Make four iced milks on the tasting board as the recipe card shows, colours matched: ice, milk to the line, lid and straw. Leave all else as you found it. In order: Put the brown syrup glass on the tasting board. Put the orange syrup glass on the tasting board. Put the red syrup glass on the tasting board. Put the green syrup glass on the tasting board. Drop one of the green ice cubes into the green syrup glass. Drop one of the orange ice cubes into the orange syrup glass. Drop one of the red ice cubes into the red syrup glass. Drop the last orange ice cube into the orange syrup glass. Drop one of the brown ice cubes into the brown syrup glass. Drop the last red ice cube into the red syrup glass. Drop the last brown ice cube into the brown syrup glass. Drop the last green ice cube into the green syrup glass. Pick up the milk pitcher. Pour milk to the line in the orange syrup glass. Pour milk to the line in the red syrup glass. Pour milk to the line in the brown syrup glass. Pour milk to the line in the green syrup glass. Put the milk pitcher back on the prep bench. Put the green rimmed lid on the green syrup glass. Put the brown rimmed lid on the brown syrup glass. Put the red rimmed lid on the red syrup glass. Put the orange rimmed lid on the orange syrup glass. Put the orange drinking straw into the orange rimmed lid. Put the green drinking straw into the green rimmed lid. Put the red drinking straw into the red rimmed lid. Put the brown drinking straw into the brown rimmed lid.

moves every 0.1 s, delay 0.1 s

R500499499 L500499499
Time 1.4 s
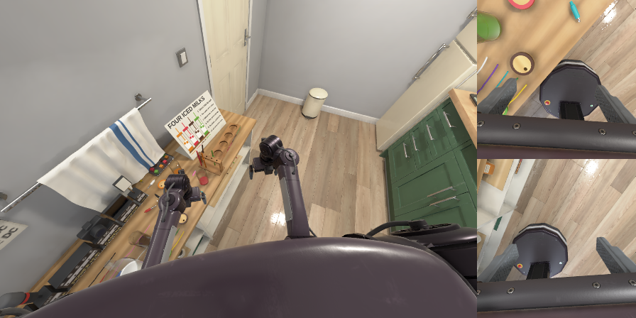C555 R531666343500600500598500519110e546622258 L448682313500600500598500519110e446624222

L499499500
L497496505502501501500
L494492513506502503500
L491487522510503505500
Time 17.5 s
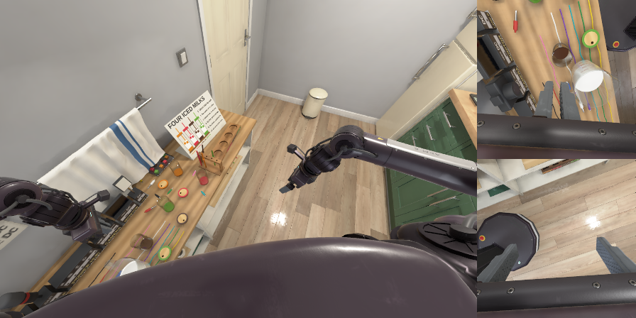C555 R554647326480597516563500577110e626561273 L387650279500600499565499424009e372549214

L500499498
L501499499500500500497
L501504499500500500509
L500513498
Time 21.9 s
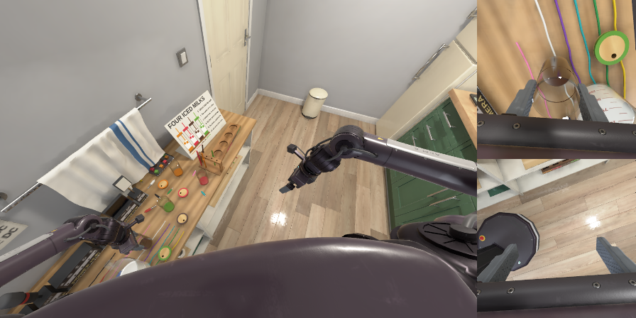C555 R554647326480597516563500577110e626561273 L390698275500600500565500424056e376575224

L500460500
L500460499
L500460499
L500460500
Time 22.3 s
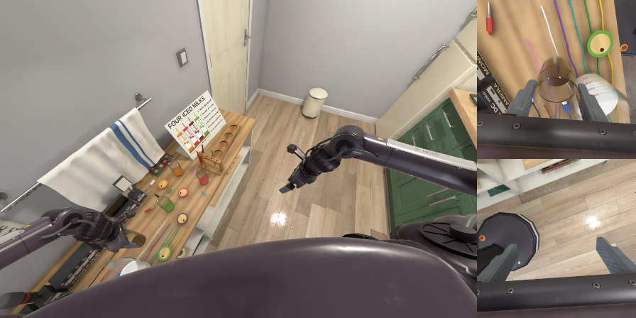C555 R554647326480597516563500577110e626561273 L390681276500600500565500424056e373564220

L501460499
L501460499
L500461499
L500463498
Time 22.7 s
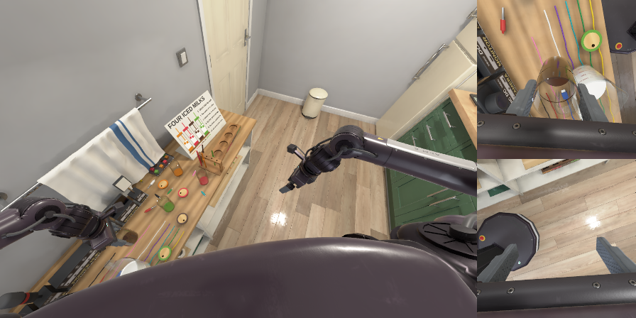C555 R554647326480597516563500577110e626561273 L390663276500600500565500424056e372553216

L501470499
L501479499
L500489499
hold
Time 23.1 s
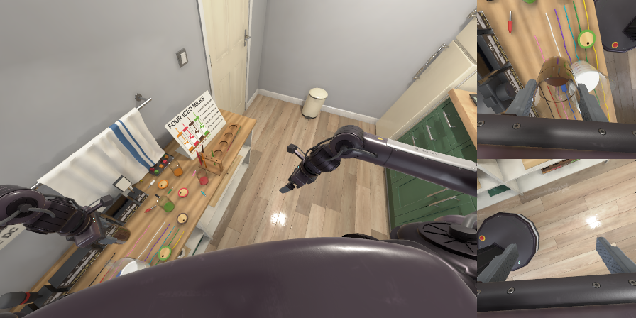C555 R554647326480597516563500577110e626561273 L390650276500600500565500424056e372547212

hold
hold
L501499499 B502498501
B506494503
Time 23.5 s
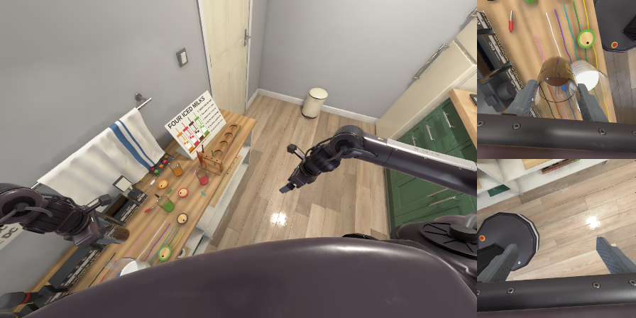C555 R554647326480597516563500577110e626561273 L390650276500600500565500424056e373546212

B511489506
B516484508
B520480510
B524476512
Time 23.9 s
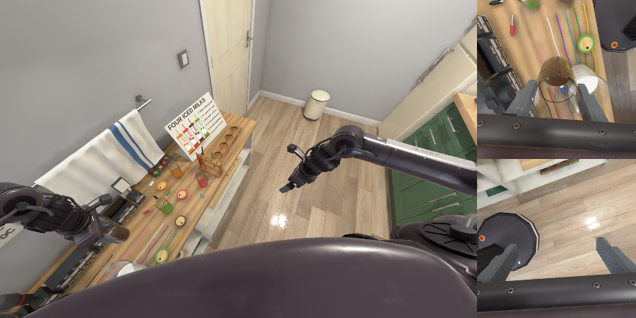C554 R555646327481597517563499577110e626561272 L390650276500600500565500424056e372547213

B527473514
B531469516
B535466518
B538463520
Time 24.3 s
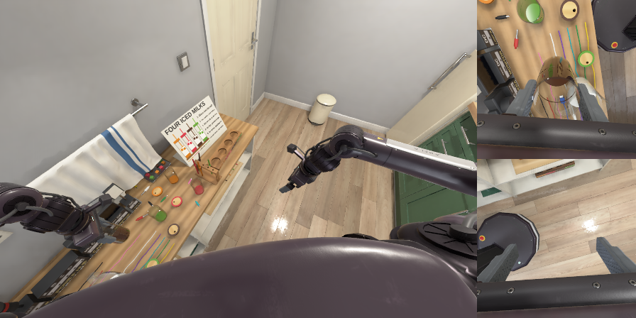C554 R554646327480597517563500577110e625561271 L390650276500600500565500424056e371547212

B541460521
B544457523
B546455524
B548454525
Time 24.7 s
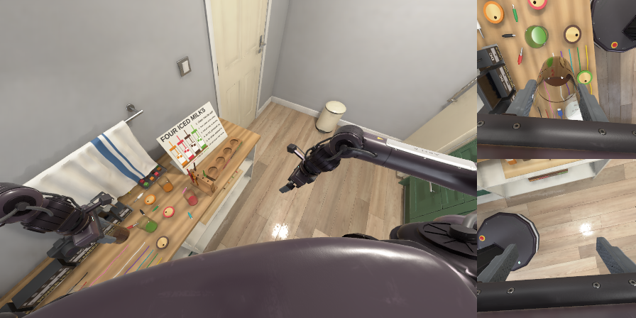C554 R554647327480597516563500577110e625561269 L390650276500600500565500424056e371547211

B550452525
B551451526
B551450526
B552450526
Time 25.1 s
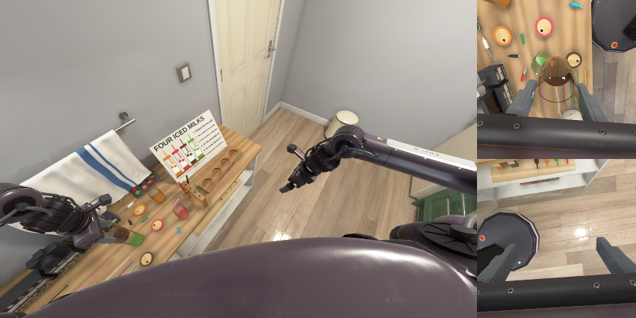C555 R554647327480597516563500577110e624561269 L390650276500600500565500424056e370547211

B552450527
B551451527
B550451526
B549452525
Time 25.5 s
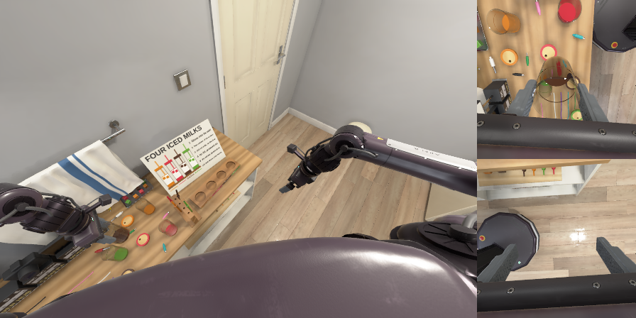C555 R554647326480597516563500577110e624561268 L390650276500600500565500424056e370546210

B548454524
B546456523
B543458522
B540460521
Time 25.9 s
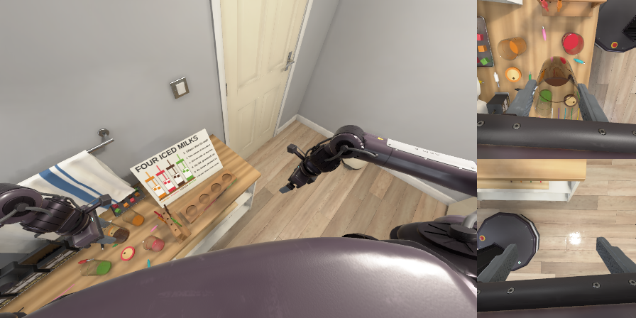C555 R554647326480597516563500577110e624561269 L390650276500600500565500424056e370546210

B537463519
B534467518
B531471516
B527474514
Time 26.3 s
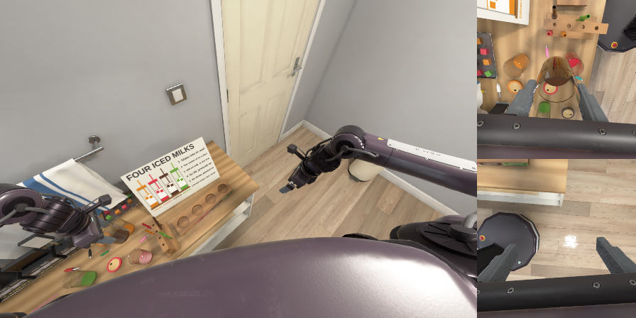C555 R554647326480597516563500577110e625561269 L390650275500600500565500424056e371546210

B522477512
B518481510
B514486507
B510490505
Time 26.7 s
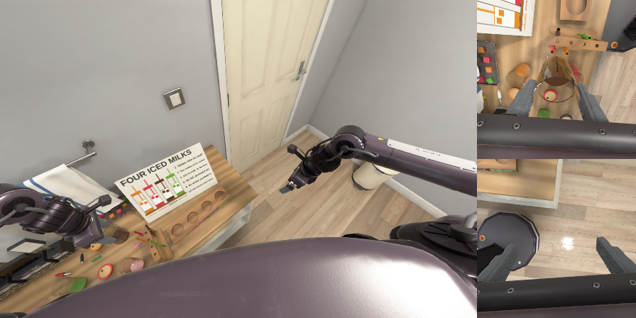C555 R554647326480597516563500577110e625561271 L390650275500600500565500424056e372546211

B505495503
hold
hold
L505501502500504500500
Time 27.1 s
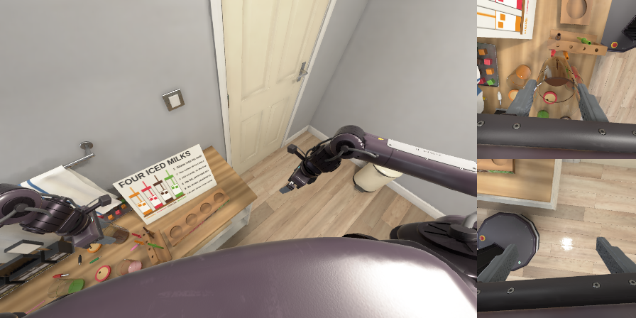C555 R554647326480597516563500577110e626561272 L390650275500600500565500424056e372546211

L514503508500509500500
L523505515500514500500
L528507518500518500500
L531508519500520500500
